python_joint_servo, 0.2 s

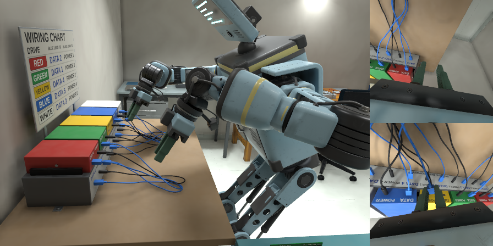R joints 106 27 -76 103 61 -80 47, 574 -46 955, 44 23 -87, -45 89 0, 16. L joints 103 87 -65 131 75 -78 45, 451 390 1003, 49 1 -87, 0 100 1, 28. Torso joints 403. Base. Camera 458 948 1288, -11 -93 -34, -99 10 5
right.servo_j([1.855, 0.468, -1.333, 1.795, 1.058, -1.395, 0.821])
right.gripper.move(0.016)
left.servo_j([1.799, 1.511, -1.141, 2.291, 1.315, -1.360, 0.794])
left.gripper.move(0.028)
torso.move(0.403)
base.move(0.000, 0.000, 0.000)

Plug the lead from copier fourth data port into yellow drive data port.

right.servo_j([1.860, 0.261, -1.363, 1.646, 0.927, -1.527, 1.146])
right.gripper.move(0.000)
left.servo_j([1.799, 1.512, -1.141, 2.291, 1.316, -1.358, 0.793])
